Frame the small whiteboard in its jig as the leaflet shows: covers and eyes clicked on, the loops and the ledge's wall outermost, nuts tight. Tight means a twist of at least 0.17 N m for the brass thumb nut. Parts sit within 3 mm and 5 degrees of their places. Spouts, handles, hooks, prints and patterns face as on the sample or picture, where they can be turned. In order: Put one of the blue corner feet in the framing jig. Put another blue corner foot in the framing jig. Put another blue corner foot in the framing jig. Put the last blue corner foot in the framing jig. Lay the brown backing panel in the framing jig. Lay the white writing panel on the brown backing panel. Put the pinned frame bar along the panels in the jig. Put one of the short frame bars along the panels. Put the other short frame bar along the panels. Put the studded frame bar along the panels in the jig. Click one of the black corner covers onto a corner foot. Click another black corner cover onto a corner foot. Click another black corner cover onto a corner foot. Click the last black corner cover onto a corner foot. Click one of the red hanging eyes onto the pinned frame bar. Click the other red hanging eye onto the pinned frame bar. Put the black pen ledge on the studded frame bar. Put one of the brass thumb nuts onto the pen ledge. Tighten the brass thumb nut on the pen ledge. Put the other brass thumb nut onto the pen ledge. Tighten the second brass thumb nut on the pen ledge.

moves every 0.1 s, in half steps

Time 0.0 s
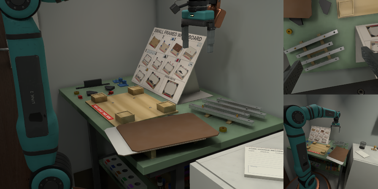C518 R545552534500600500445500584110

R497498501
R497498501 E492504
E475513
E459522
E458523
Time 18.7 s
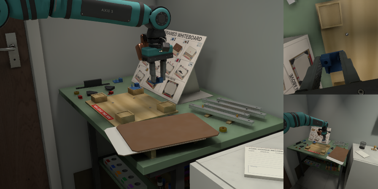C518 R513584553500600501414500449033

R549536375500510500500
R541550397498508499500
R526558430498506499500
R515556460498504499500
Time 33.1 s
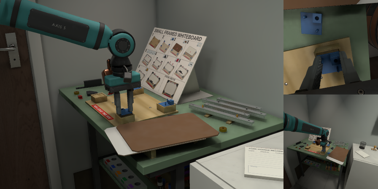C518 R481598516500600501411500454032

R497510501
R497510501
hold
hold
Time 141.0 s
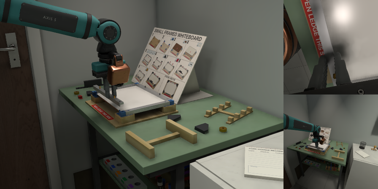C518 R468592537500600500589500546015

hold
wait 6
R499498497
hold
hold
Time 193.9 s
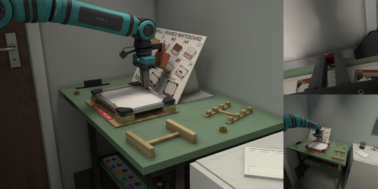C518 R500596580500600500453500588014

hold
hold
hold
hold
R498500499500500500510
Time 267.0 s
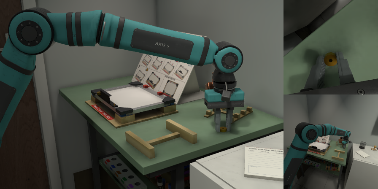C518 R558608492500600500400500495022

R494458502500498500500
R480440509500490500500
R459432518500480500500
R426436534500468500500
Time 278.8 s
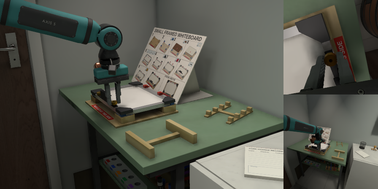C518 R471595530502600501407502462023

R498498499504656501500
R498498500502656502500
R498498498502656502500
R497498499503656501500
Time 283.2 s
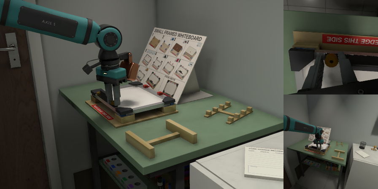C518 R471595530502600500423501564028

R500496500497344500500
R500498500497344499500
R498498501498344499500
R498498500498346498500
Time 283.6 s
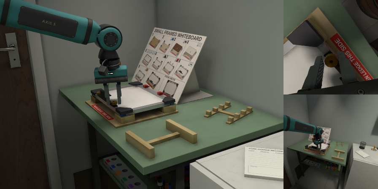C518 R471595530502600501401502486028

R498498500496346497500
R498498499496346499500
R498498499497344498500
R499498499496344499500
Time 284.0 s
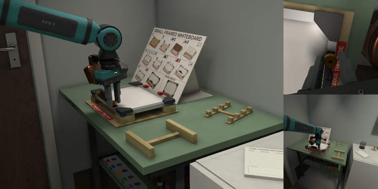C518 R471595530502600501442502419028

R499498498496352498500
R498498501497390499500
R498498500498434498500
hold
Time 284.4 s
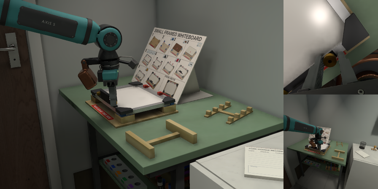C518 R471595530502600501503501400028

R498498500500490500500
hold
hold
hold
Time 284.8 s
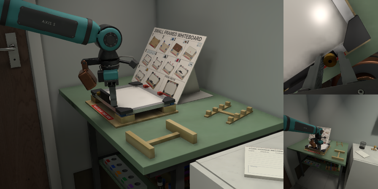C518 R471595530502600501508501400028

R498496500500546500472
R498498500502592500500
R498498498502632500500
R498498498504648502500
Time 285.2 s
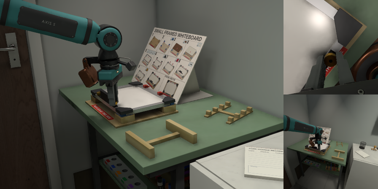C518 R471595530503600501464502407021

R498498499502654501500
R497498499504654503500
R497498500504656502500
R498498499504656501500
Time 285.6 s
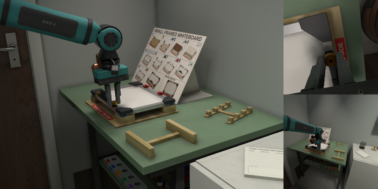C518 R471595530502600501407502462021

R498498499504656502500
R498498499502650501500
R498498500502624502500
R498498498500596500500
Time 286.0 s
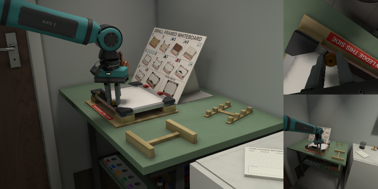C518 R471595530502600501407501536021

R497498499500572500500
R497498499500558500500
R497498499500554500500
R497498499500556500500
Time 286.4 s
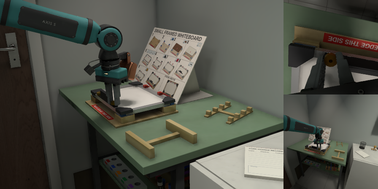C518 R471595530502600501423501564021

R497498500501582502500
R497498500501612501500
R499498499501636501500
R498498499502648501500
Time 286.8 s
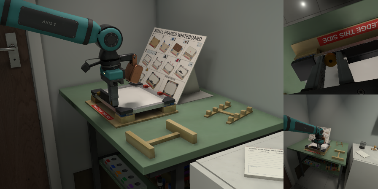C518 R471595530502600501461499592021

R498498499502654501500
R498498500502656502500
R498498498502656502500
R498498498502650502500
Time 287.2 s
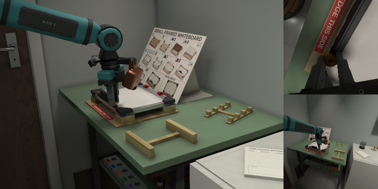C518 R471595530502600502549498587021

R497498499501624502500
R497498500501596502500
R497498500501572501500
R497498500500558500500
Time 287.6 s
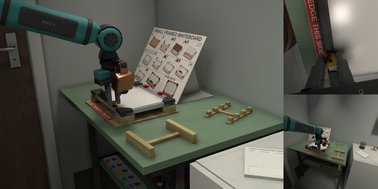C518 R471595530502600502586497551021

R498498499500554500500
R498498499499556502500
R498498499501582503500
R498498499501612503500
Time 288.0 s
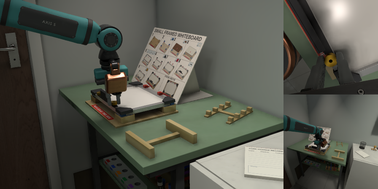C518 R471595530502600501598498518021

R498498499502636501500
R498498500504648500500
R498498500504652502500
R498498499502648501500
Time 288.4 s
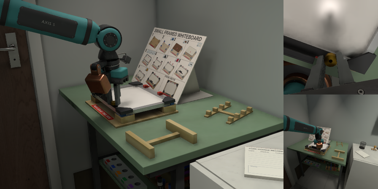C518 R471595530503600501589498454021

R497498499504610503500
R497498500501566502500
hold
hold
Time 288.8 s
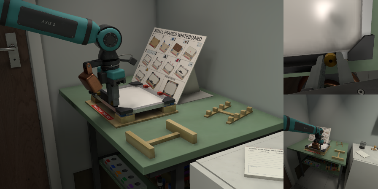C518 R471595530503600501557499418021

hold
hold
R498498499500454500510
R498498499498408499506
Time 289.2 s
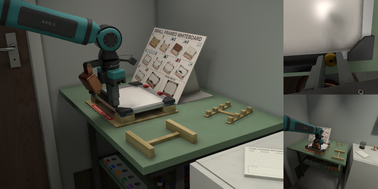C518 R471595530502600501564499423029

R498498499498370499500
R497498500496354499500
R497498500496348498500
R498498501497344497500
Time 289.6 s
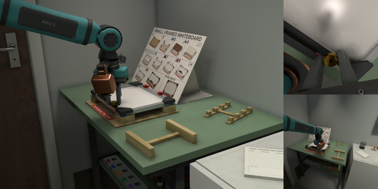C518 R471596530502600501599498488027

R498498500498344499500
R498498500496344498500
R498498500496344497500
R498496499497344497500
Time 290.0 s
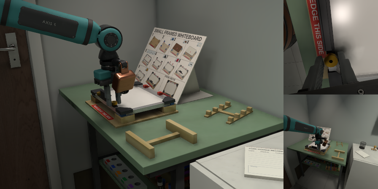C518 R471596530502600501583498556027

R498496499497344498500
R499496499497344497500
R499498498496344498500
R497498499497344499500
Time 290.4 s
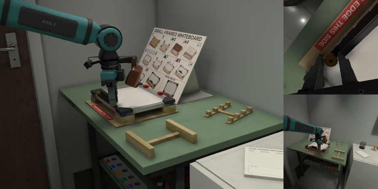C518 R471595529502600501504499600027

R498498500498344498500
R498498500498346498500
R498498499497346497500
R498498499496346498500
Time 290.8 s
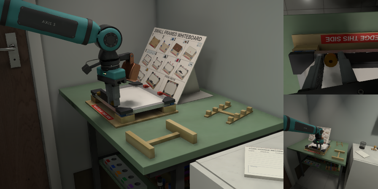C518 R471595530502600501430501571027

R498498499496344499500
R499498498496344498500
R500498500497344499500
R498498501498344499500
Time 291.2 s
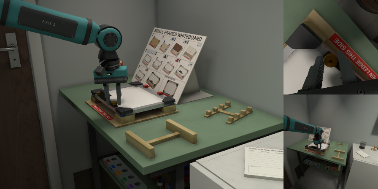C518 R471595529503600501400503497027

R498498500496344498500
R498498500496344497500
R498496499496344499500
R498498499496344500500
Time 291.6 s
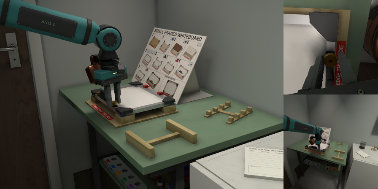C518 R471595530503600501434503425027

R499498499496344499500
R497498500497352500500
R498498501497390499500
hold
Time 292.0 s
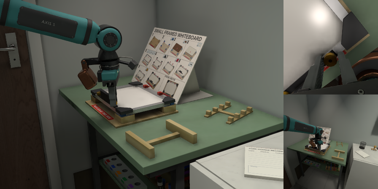C518 R471595530502600501501501400027

hold
hold
hold
hold
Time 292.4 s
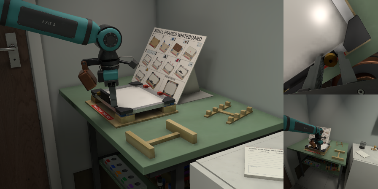C518 R471596530503600501507501400027

R498498500502544500473
R498498500502590500500
R498498498504630502500
R498498498504648502500
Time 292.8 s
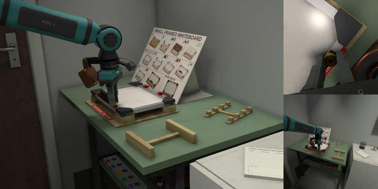C518 R471596530502600501464502407022

R498498499504654501500
R497498499503656501500
R497498500504656502500
R498498499503656503500
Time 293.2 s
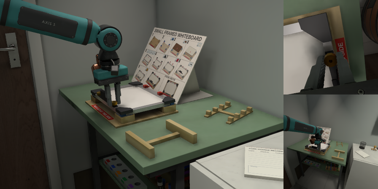C518 R471596530503600501412503453022

R498498499504656502500
R498498499504650501500
R498498500502624500500
R498498498502596500500
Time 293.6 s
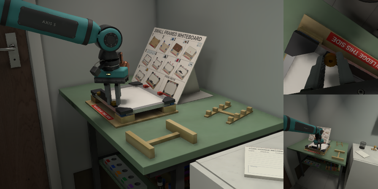C518 R471596530502600501407502536022

R497498499500570500500
R497498499501558502500
R497498499501554502500
R497498499501558502500
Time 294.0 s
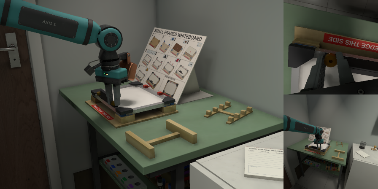C518 R471596529502600501423501564022

R497498500503582500500
R497498500503610500500
R497498500503636500500
R498498499502648501500
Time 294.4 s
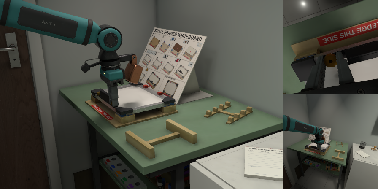C518 R471596530502600501460500592021

R498498499502654501500
R498498500502654502500
R498498500502656502500
R498498498502650502500
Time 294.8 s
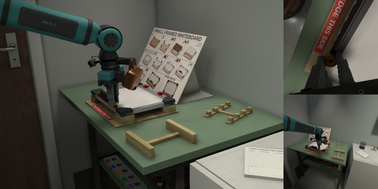C518 R471596530502600502549498587021

R497498499503626501500
R499498498501596502500
R499498499501572501500
R498498499499558502500
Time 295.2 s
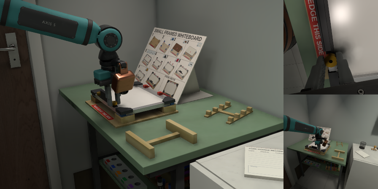C518 R471596530502600502586497551021

R498498499500554500500
R498498499500556500500
R498498499502582501500
R498498499501610503500
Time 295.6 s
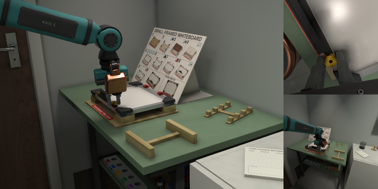C518 R471596530502600502597497525021

R498498499503636503500
R498498500504648502500
R498498498502654502500
R498498499503648503500
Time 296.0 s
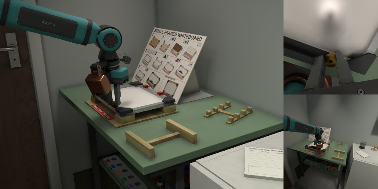C518 R471596530503600501584499445021

R497498499502610504500
R497498500501566502500
hold
hold
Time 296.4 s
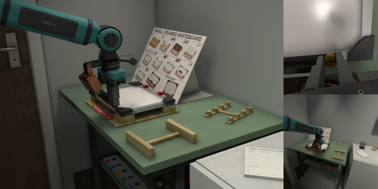C518 R471596530503600501557500418021

hold
hold
R496498499500458500510
R496498499498414499506
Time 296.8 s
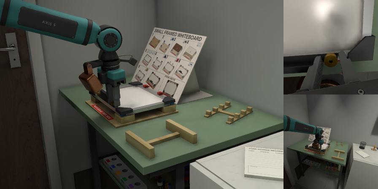C518 R471596530502600501563500422030

R498498499498378499500
R499498499496364499500
R499498498496358498500
R497498499496356497500
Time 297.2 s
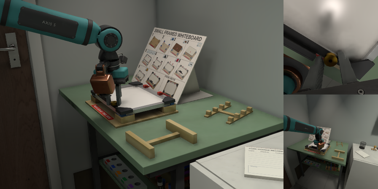C518 R471596529502600501598498482027

R498496501498356499500
R498496500498356498500
R498496500496356498500
R498498499497356497500
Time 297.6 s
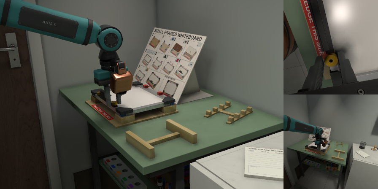C518 R471596530502600501588498547027

R498498499496356498500
R498498499497356497500
R499498498499356498500
R497498499499356498500
